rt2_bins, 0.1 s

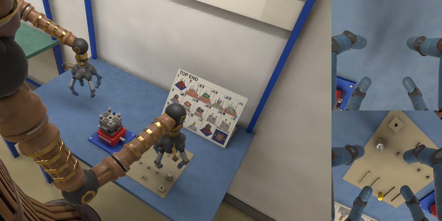R 575 -263 146, 0 1 -100, -23 97 1, 98, tips 0 -65 179, 52 0 179, 0 53 179, -55 0 179. L 499 396 115, 0 0 -100, -1 100 0, 101, tips 0 60 179, 61 0 179, 0 -60 179, -60 0 179. Base. Camera 72 -745 1108, 49 52 -69, 78 -62 9

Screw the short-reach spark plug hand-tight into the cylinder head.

0 129 123 118 128 127 133 154 128 131 128 125 128 128 128 125 128 131 128 128 128 128 128 128 128 128 123 128 128 128 128 128 128 128 128 128 128 128 128 128 128 128
